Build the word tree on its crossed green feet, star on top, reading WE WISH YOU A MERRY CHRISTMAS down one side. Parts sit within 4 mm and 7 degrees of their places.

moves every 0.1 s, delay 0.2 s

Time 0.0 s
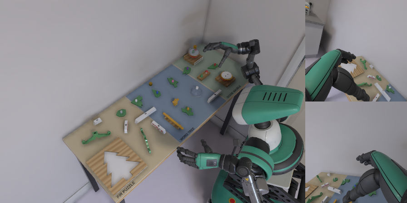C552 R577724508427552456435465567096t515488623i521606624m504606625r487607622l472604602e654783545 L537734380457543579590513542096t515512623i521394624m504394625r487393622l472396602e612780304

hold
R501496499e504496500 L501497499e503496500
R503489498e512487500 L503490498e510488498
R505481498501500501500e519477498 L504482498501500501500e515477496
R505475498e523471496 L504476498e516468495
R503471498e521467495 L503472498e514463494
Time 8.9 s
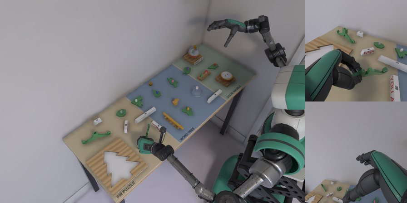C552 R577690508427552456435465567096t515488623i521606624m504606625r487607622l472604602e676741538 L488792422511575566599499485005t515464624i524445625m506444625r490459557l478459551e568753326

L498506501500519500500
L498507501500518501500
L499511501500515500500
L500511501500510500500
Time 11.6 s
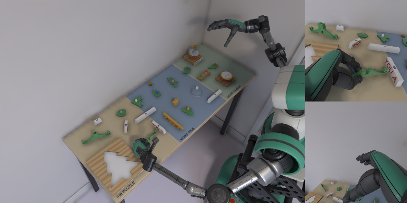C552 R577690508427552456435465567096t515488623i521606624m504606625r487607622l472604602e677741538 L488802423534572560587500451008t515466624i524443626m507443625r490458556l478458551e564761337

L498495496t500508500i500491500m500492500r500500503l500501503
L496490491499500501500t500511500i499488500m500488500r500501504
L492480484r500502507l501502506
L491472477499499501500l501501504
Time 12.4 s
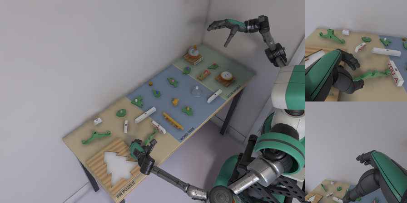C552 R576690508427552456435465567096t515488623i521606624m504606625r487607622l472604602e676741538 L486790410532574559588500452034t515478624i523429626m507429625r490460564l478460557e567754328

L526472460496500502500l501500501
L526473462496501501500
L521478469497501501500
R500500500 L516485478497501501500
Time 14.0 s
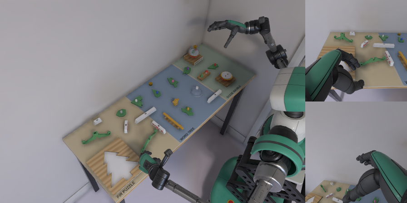C552 R576690505425552458437465569096t515488623i521606624m504606625r487607622l472604602e677741530 L496772385531580551586499449034t515478624i523429626m507429625r490460566l479460559e573738306

B505546469
B505551466
B506555463
B506558461
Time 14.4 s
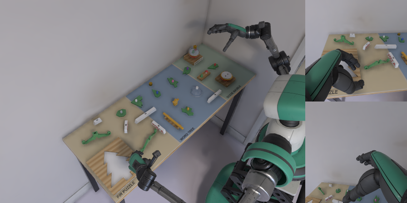C552 R574690498422552465443465574096t515488623i521606624m504606625r487607622l472604602e676741513 L484772385536580548581499442034t515478624i523429626m507429625r490460566l479460559e553738300

B506561459
B507564457
B508566456
B508567455
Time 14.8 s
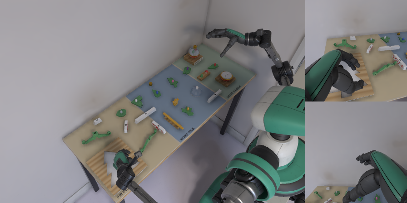C552 R570690488418552474452465580096t515488623i521606624m504606625r487607622l472604602e673741491 L467772387541580544574499433034t515478624i523429626m507429625r490460566l479460559e525738294

B507568455
B507568455
B507566456
B507564457
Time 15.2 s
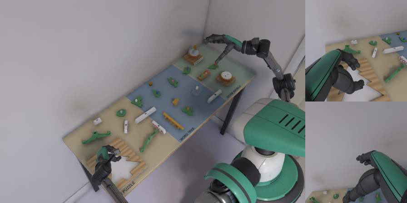C552 R563690478416552485463465586096t515488623i521606624m504606625r487607622l472604602e666741467 L448772391547580538564499423034t515478624i523429626m507429625r490460566l479460559e494738291

B507562458
B506560460
B506557462
B505553465
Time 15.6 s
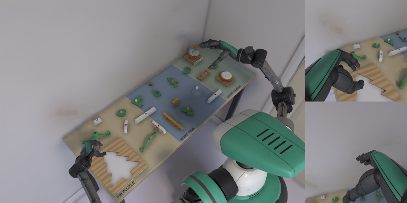C552 R556690469415552496474465590096t515488623i521606624m504606625r487607622l472604602e657741446 L431772398551580532554499416034t515478624i523429626m507429625r490460566l479460559e464738293

B505548468
B504542472
B503536475
B503531479
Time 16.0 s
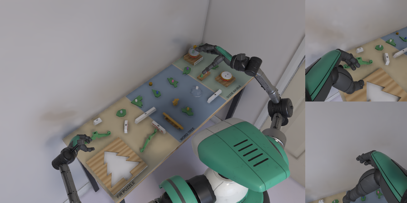C552 R549690463415552504483465592096t515488623i521606624m504606625r487607622l472604602e648741431 L418772404554580527545499411034t515478624i523429626m507429625r490460566l479460559e441738297

B502525483
B501519488
B501512492
hold
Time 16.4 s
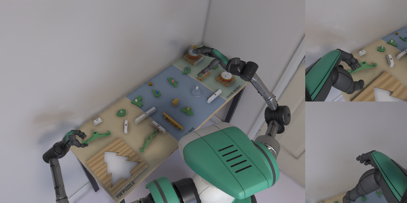C552 R545690460415552509489465593096t515488623i521606624m504606625r487607622l472604602e643741423 L411772409555580523540499408034t515478624i523429626m507429625r490460566l479460559e430738299

hold
hold
hold
hold
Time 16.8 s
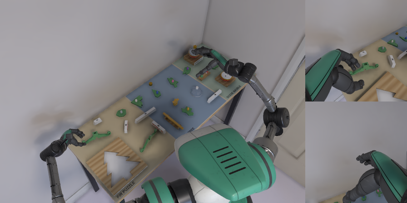C552 R545690460415552510490465593096t515488623i521606624m504606625r487607622l472604602e642741422 L410772410556580523539499408034t515478624i523429626m507429625r490460566l479460559e428738300

hold
hold
hold
L499505508
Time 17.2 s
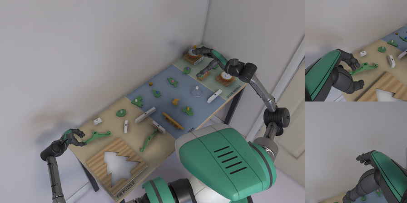C552 R545690459415552510490465593096t515488623i521606624m504606625r487607622l472604602e642741422 L410772410556580523539499408034t515478624i523429626m507429625r490460566l479460559e428738300

L497513517
L496521526
L495525530500499500500
L495528530
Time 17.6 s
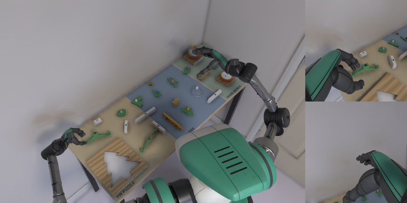C552 R545690459415552510490465593096t515488623i521606624m504606625r487607622l472604602e642741422 L410776414556580523539499408034t515478624i523429626m507429625r490460566l479460559e427743306

L496529527
L497527519
L499521510
L499512503
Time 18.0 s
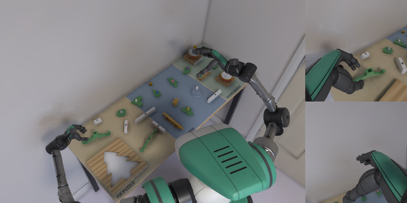C552 R545690460415552510490465593096t515488623i521606624m504606625r487607622l472604602e642741422 L408788426556580523540499408034t515478624i523429626m507429625r490460566l479460559e427752318

hold
hold
hold
L502504501t500497500i500504500m500503500
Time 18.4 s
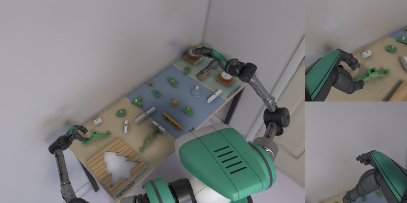C552 R545690460415552510490465593096t515488623i521606624m504606625r487607622l472604602e642741422 L407792428556580523540499408034t515478624i523429626m507429625r490460566l479460559e427753319

L504510501t500495500i500506500m500505500
L506514502t500495500i500506500m500505500
L507516503501499500500t500495500i500507500m500505500
L508516504t500496500i500507500m500505500
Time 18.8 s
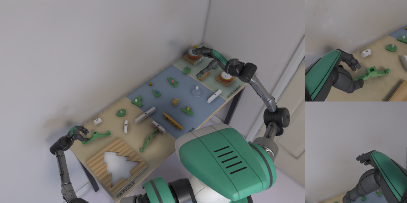C552 R545690460415552510490465593096t515488623i521606624m504606625r487607622l472604602e642741422 L409796428555580523540499408025t515474624i523435626m507434625r490460566l479460559e427754319

L508515503t500496500i500507500m500505500
L506511502t500496500i500507499m500505500
L504507501t500495500i500507499m500505500
L502503501t500495500i500506500m500505500
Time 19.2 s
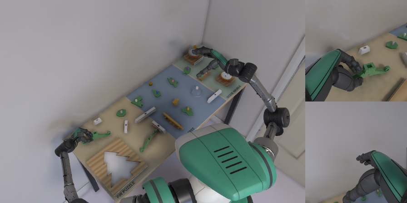C552 R545690460415552510490465593096t515488623i521606624m504606625r487607622l472604602e642741422 L412802430555580525541500409012t515469624i523443626m507440625r490460566l479460559e428756319

Lt499500500i500500499m500505500
Li500500499m500505500
Lt500497499i500503499m500501500
Lt501487497i499507499m499503498r500500499
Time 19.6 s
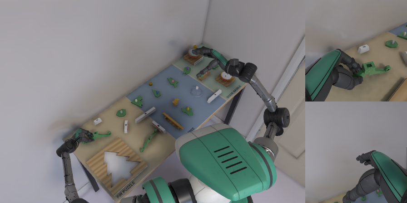C552 R545690460415552510490465593096t515488623i521606624m504606625r487607622l472604602e642741422 L412803430555580525541500409008t515469625i524445625m507445626r490460566l479460559e428757319

L500498499t502480494i498511497m499506496r500500497l500500497
L500494499t502476491i497513495m499509495
L501487500500501500500r500500497
L504475501500503500500t503477491i496512495m499510495r500500497l501499498
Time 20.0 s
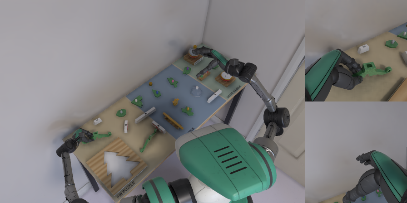C552 R545690460415552510490465593096t515488623i521606624m504606625r487607622l472604602e642741422 L412802430555580525541500409005t515466625i525447626m506445625r490460564l479460557e428756319

L509465501500506500500i495512495l501499498
L520460501500510500500r500500497l501499498e498489502
L531461502500513500500i496513495l500500498e498490505
L540467503500515499500t504477492r500499497l500500498e499494507
